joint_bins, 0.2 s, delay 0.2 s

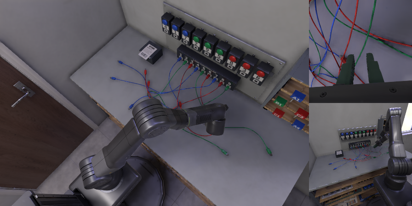R joints 25 53 69 51 58 130, 650 -162 118, 42 53 -74, 8 -83 -55, 20. Torso joints 529. Base. Camera 229 -345 1145, 25 37 -90, 66 -74 -12

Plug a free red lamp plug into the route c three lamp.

114 119 141 101 119 117 46 128 128 128 128
